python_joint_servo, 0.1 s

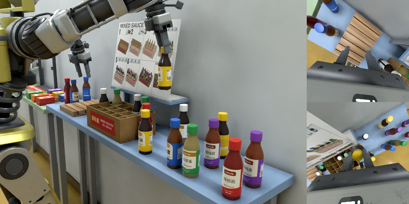R joints 129 55 -107 107 -79 92 -116, 448 -266 343, 25 -7 -96, -27 -96 0, 29. L joints 119 73 -121 119 -98 77 -114, 419 337 190, 24 9 -97, 34 -94 0, 50. Torso joints 428. Base. Camera -213 -1031 390, 61 76 -23, 78 -62 0
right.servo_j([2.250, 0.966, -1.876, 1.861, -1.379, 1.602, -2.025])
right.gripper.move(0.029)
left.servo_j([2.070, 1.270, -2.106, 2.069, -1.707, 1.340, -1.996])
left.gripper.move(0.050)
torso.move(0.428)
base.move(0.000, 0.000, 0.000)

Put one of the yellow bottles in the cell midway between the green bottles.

right.servo_j([2.247, 0.859, -1.874, 1.917, -1.345, 1.559, -1.872])
right.gripper.move(0.001)
left.servo_j([2.087, 1.397, -2.110, 2.008, -1.732, 1.367, -2.105])
